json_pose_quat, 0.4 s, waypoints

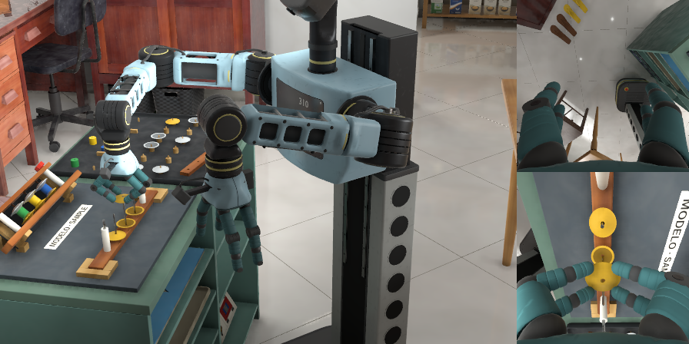R 496 -177 91, 0 0 -100, 74 -67 0, 19, tips 19 -18 109, 19 18 109, -19 18 109, -19 -18 109. L 519 403 276, 0 0 -100, 0 -100 0, 112, tips 19 66 131, 19 -66 131, -19 -66 131, -19 66 131. Base. Camera 1031 1414 947, -45 -78 -43, -86 50 -2
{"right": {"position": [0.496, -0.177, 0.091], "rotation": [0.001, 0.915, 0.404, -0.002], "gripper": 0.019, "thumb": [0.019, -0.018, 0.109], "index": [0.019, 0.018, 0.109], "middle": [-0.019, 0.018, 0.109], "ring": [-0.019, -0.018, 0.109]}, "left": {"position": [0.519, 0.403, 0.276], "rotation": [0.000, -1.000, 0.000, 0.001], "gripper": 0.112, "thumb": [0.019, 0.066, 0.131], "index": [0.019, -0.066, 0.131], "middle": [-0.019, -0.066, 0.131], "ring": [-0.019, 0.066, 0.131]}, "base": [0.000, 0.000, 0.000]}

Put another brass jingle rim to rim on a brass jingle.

{"right": {"position": [0.496, -0.178, 0.081], "rotation": [0.000, 0.915, 0.404, -0.001], "gripper": 0.004, "thumb": [0.019, -0.016, 0.108], "index": [0.019, 0.015, 0.108], "middle": [-0.019, 0.015, 0.107], "ring": [-0.019, -0.016, 0.108]}, "left": {"rotation": [0.001, -1.000, 0.000, 0.001]}}
